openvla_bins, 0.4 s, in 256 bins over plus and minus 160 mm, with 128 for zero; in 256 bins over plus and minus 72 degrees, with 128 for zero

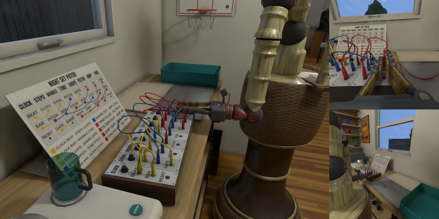R 69 -9 920, -97 -9 21, 23 -42 88, 8. Base. Camera 1318, 0 -91 -42

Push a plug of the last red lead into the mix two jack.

129 138 133 128 128 128 1 128 128 128
